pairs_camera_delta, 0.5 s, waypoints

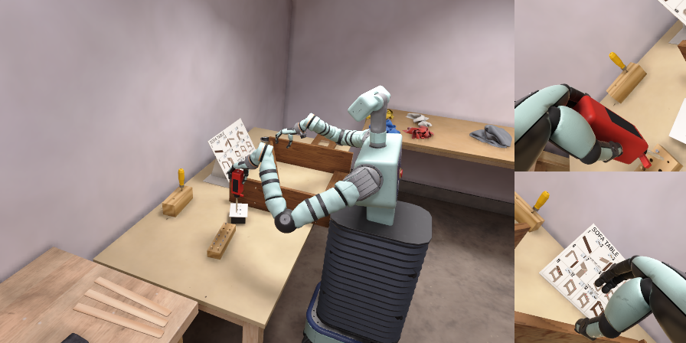R 134 -146 1918, -28 79 55, -88 -44 20, 48, tips 13 9 104, 18 70 106, 3 70 105. L -84 37 1575, -16 84 52, 91 33 -26, 37, tips 12 -15 105, 17 -64 105, 4 -64 106. Base. Camera 1787, 4 -88 -47

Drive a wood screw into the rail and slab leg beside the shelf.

R: position x=+0 y=+0 z=+0 grip=-1 thumb thumb_x=+0 thumb_y=+0 thumb_z=+0 index index_x=+0 index_y=+0 index_z=+0 middle middle_x=+0 middle_y=+0 middle_z=+0 | L: position x=-53 y=+31 z=+27 rotation rx=-0.5 ry=+0.1 rz=-1.1 grip=-14 thumb thumb_x=+2 thumb_y=-28 thumb_z=-8 index index_x=+0 index_y=+10 index_z=-2 middle middle_x=+0 middle_y=+13 middle_z=-4 | base forward=+0 left=+0 turn_left=+0.0
